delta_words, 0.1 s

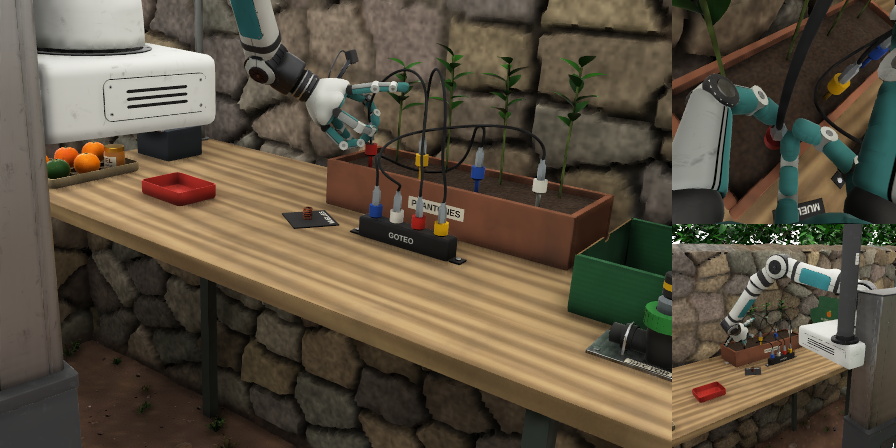R 90 315 1488, 86 51 2, -31 55 -78, 15, tips 0 -17 132, 108 -35 133, 11 10 131, -4 15 131, -108 -35 133. Base. Camera 476, 1 33 95, 100 -4 0

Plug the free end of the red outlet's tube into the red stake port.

R left 1 up 2 away 1 tipaway 0 open 9t500497501i505498496m500505501r489501503l496499496 B500500500
